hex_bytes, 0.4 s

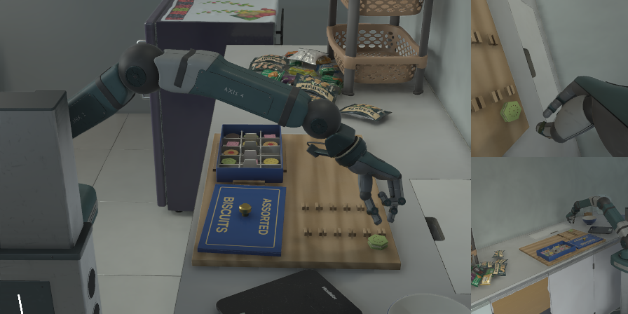R 286 685 1124, 11 91 -39, 96 -1 26, 4, tips 15 33 124, 16 60 125, 6 44 74. Base. Camera 783, 0 44 90, 100 1 0

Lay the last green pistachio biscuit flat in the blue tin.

8397FE81684195E9B0AE97FD7158007FC8EC803800800800800800800
